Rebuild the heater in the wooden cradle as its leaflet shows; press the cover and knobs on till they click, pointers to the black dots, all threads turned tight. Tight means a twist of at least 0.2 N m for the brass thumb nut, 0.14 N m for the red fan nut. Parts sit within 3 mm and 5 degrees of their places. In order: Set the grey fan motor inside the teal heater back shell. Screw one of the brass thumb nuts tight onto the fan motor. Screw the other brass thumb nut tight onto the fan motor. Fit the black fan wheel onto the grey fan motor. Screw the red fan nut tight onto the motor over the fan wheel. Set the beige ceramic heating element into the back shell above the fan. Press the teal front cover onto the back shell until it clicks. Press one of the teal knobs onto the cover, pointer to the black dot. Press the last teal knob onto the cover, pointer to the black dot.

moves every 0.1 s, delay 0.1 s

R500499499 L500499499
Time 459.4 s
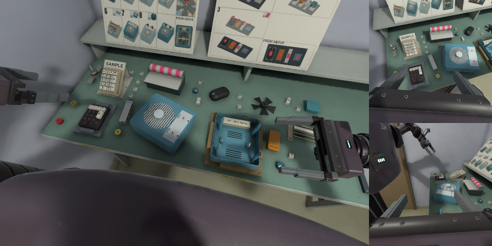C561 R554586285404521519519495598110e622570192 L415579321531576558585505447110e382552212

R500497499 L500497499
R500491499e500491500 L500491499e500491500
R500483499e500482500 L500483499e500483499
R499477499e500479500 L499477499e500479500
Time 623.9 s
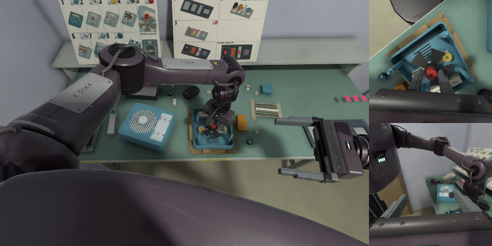C561 R553586284404521519519495598110e620570191 L533657336500600500410500543029e464566320

L499499500500488499494
L499499499
L500499499500501500494
hold
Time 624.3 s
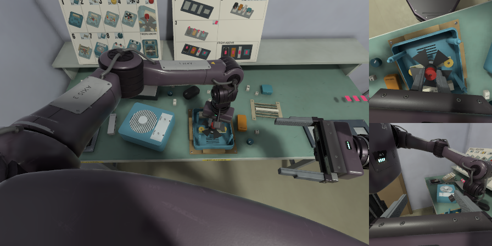C561 R553586284404521519519495598110e621570191 L533657336500600500406500533026e464567320

L500499499501500500494
hold
hold
L500499499500524499500e502492501
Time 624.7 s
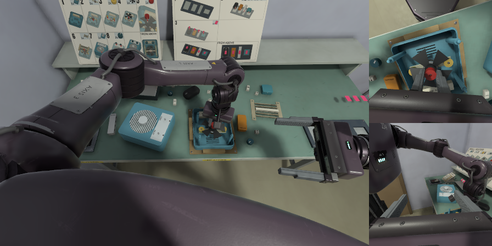C561 R553586284404521519519495598110e621570191 L533657336500600500406500533026e464567320

L500499499500548499500
L500499499500556500500
L500499499500556500500e506485501
L500499499500557500500
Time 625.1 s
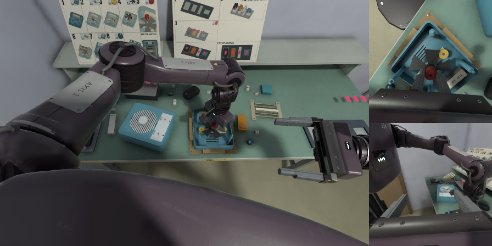C561 R553586285404521519519495598110e621570191 L533657336500600500457500590026e466561321

L500499499500557500500
L500499499500556499500
L500499499501556499500e507483500
L498499499501556500500
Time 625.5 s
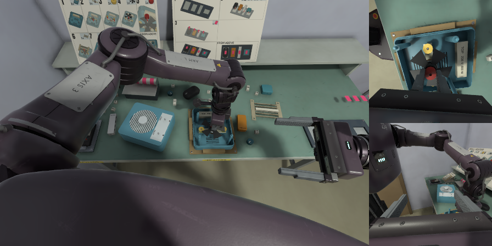C561 R553586284404521519519495598110e621570191 L533657336500600500530500595025e467557321

L498499499500557500504
L499499500500556500500
L499499500501556500500e511481497
L499499500501556500500
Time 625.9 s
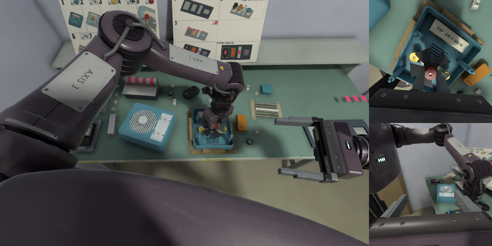C561 R553586285404521519519495598110e621570191 L533657336500600500596500528025e471547320

L499499500500556500500e509490496
L500499500500556499500e502499499
L500499500501556499500e500502500
L500499500501556499500e502501499
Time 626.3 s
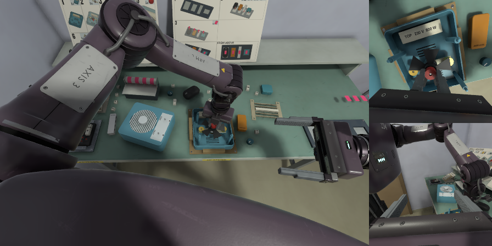C561 R553586285404521519519495598110e621570191 L532657336500600500584500446025e473544320

L501499500500557499500e501501500
L501499500500557500500e503503499
L501499500500556499500e502503499
L501499499500556499500e502501499
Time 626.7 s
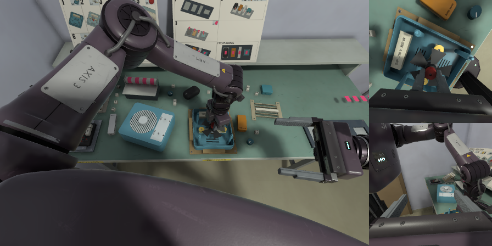C561 R553586285404521519519495598110e621570191 L532657336499600500524500403025e473544319

L501499499500552499500e500504500
L501499499500533499500
L501499498500512499500
hold
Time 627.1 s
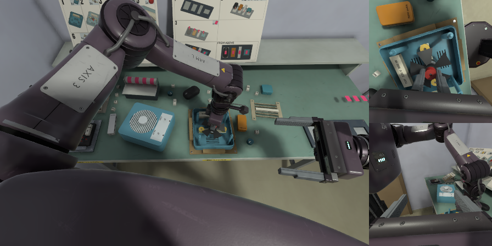C561 R553586284404521519519495598110e621570191 L532657336500600500465500406025e473544319

hold
L501499498500501499513
hold
hold
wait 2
